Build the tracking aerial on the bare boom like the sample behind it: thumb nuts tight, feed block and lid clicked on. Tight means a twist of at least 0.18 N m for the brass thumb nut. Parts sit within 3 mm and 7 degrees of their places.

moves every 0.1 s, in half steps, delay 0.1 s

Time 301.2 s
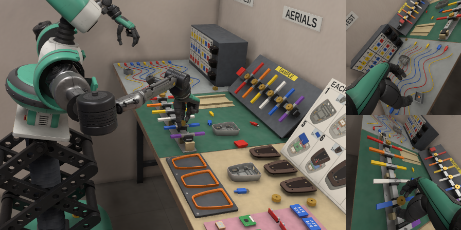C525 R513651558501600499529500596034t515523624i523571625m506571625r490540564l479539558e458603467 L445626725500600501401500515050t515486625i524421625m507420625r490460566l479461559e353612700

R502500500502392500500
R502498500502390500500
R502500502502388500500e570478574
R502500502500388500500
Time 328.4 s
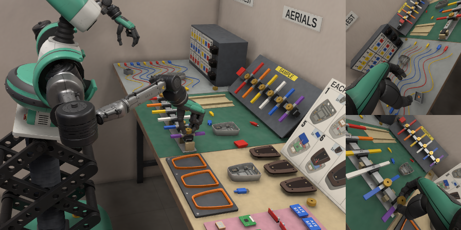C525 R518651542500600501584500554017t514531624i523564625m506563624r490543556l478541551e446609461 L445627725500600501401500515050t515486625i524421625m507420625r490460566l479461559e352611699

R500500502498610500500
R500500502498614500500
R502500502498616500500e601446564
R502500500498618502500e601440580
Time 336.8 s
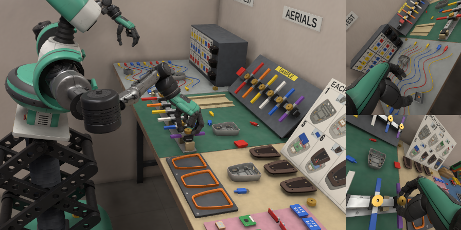C525 R518651542499600500600501492029t515525624i524569625m506570625r490543557l478541552e459603468 L445627725500600501401500515050t515486625i524421625m507420625r490460566l479461559e352612699

R500498498502392498500t500498501r500497504l500499503
R502498498502396500500r500497504l501498504
R502498498502400500500m501500500r500499504
R502500498504400501500r500501503l501499503
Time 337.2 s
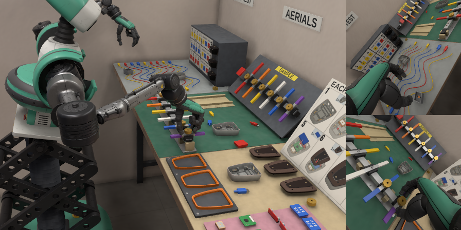C525 R518651542500600499577501564033t515523625i524571625m506571625r490540563l478539557e446609461 L445627725500600501401500515050t515486625i524421625m507420625r490460566l479461559e352612700

R502500498504396501500r500500502
R502498498502394500500r500500502e553476522
R502498500500390500500e571466535
R504498501502386500500
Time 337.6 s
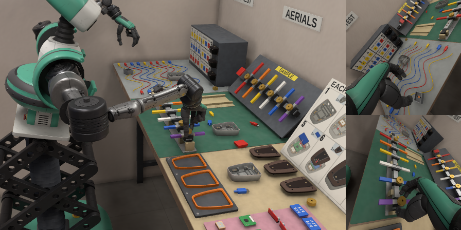C525 R518651542500600500511500599033t515522625i524571625m507571625r490540566l479539559e452606464 L445626725500600501401500515050t515486625i524421625m507420625r490460566l479461559e352611699

R502500500502384500500e586466560
R502500502500384500500
R502498502500384498500
R500500502500384500500e569480578
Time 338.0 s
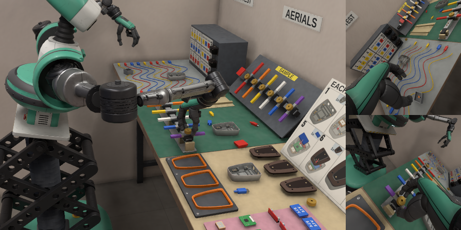C525 R519651542501600500433500574033t515522625i524571625m507571625r490540566l479539559e469599476 L445627725500600501401500515050t515486625i524421625m507420625r490460566l479461559e352611699

R500502500498384500500
R500502500498384500500e548486570
R500502502498384500500
R500500500498402500500e523486544
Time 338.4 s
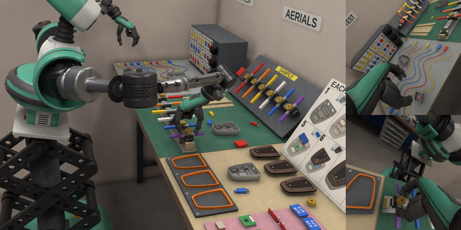C525 R519652543500600501400500499033t515522625i524571625m507571625r490540566l479539559e481596491 L445627725500600501401500515050t515486625i524421625m507420625r490460566l479461559e352611699

R500500500496446499500
hold
hold
R500500498500500498500
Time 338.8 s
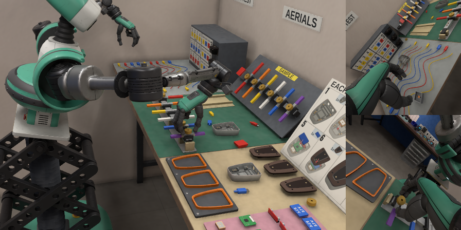C525 R519651543500600500406500465033t515522625i524571625m507571625r490540566l479539559e484594497 L445627725500600501401500515050t515486625i524421625m507420625r490460566l479461559e352611699

hold
R500498500500500500500
Rt500506500i500495500m500496500
R500500498500504500500t500511500i500490500m500490500
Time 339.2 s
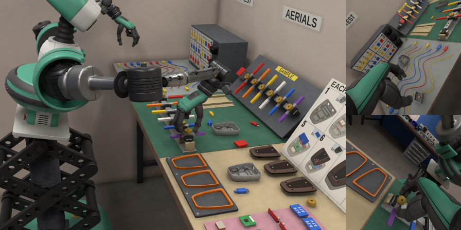C525 R519651543500600500406501465033t515523625i524571625m507571625r490540566l479539559e484594496 L445627725500600501401500515050t515486625i524421625m507420625r490460566l479461559e352611699

R500500498500508500500t500505499i500498500m500498500
R500500500500512500500t501510497i499496498m499496498r500500498l500501499
R500500500500520500500t502515495i499493498m499494497r500500497l501500497
R498498500500534500500t502517494i499491497m499492497l501500497
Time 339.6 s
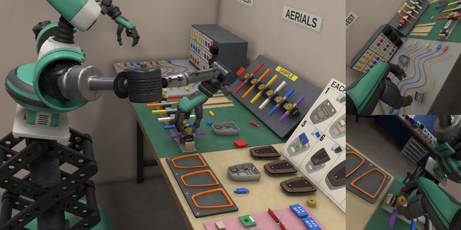C525 R519652543500600500404500472019t515531624i524566625m506565624r490540565l479539558e484595496 L445627725500600501401500515050t515486625i524421625m507420625r490460566l479461559e352611699

R498498498500556500500t502516495i499490498r500500497l501500497
R498498498500584500500t502516495i498490497m500493498r500500497e476504460
R498498498500606500500r500500497l500500498
R498498498500614498500t503517495i498490497r500500497l500500498
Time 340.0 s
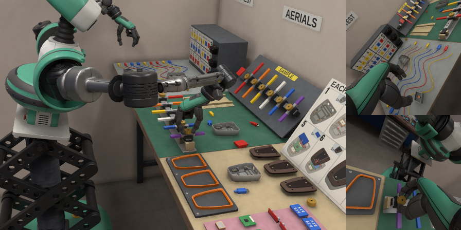C525 R519652542500600500402500520017t514532623i524565625m506564624r490540561l479539555e482596491 L445627725500600501401500515050t515486625i524421625m507420625r490460566l479461559e352611699

R498498498502616498500l500501498e439514424
R498498498502616498500r500501497l500501498
R498500500502616500500
R498500500500618500500
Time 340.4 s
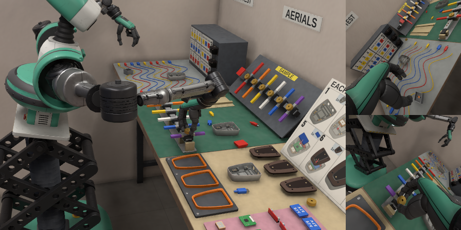C525 R519651542500600500451500587017t514532624i524565625m506564624r490541558l479540552e469599476 L445627725500600501401500515050t515486625i524421625m507420625r490460566l479461559e352611699

R498500500500616500500m500493497r499501499l500501499
R498500500500610498500
R498500502500606498500
R498500502500604500500r500501499l500501499
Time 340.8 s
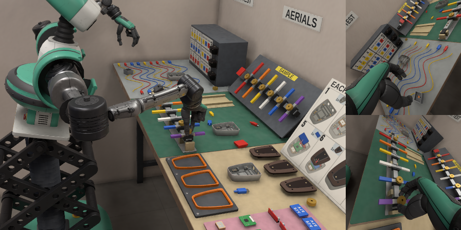C525 R518651542500600500531500595017t515532624i524565625m506563624r490542557l478541551e452606464 L445627725500600501401500515050t515486625i524421625m507420625r490460566l479461559e352611699

R498500502502602500500
R500500502500602500500
R500500502500602500500
R500500502498606500500
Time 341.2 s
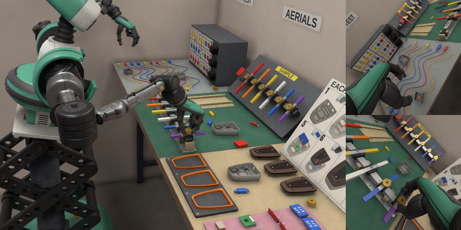C525 R518651542500600501587500549017t514532624i524564625m506563624r490542556l478542551e445609461 L445627725500600501401500515050t515486625i524421625m507420625r490460566l479461559e352611699

R500500502498610500500e574466534
R502500502498616500500
R502500500498618502500
R502500500498618502500e600444584 Le500500498
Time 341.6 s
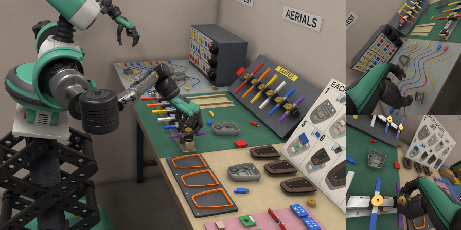C525 R518652542501600502596500470017t514532624i524564625m506563624r490542556l478542551e458603467 L445626725500600501401500515050t515486625i524421625m507420625r490460566l479461559e352610699

R502498500498618502500
R500498500496592501500
R500498500496546501500
hold
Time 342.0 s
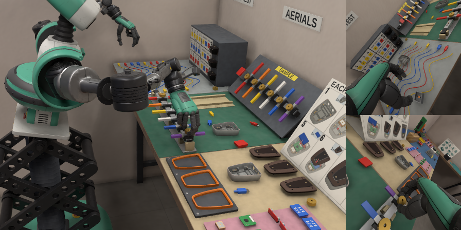C525 R518652543501600501553500415017t514532624i524564625m506564624r490542556l478542551e475595483 L445627725500600501401500515050t515486625i524421625m507420625r490460566l479461559e352610699

hold
R498498500
R498498500500498502500t502509498i499495499m500497499
R500498500500494502500t499500500i500499500m500499500e498494498
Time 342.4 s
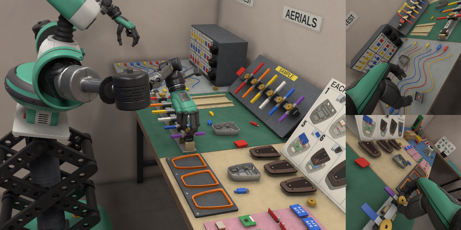C525 R518652543501600501551500414017t514532624i524564625m506564624r490542556l478542551e477595484 L445627725500600501401500515050t515486625i524421625m507420625r490460566l479461559e352610699

R500498500500476500500t500499500i500501500m500501500e488494486
R500496500500452500500t500499500i500502500m500502500
R498496500500426500500t500498500i500502500m500503500
R498498498500402500500t500498500i500503500m500502500
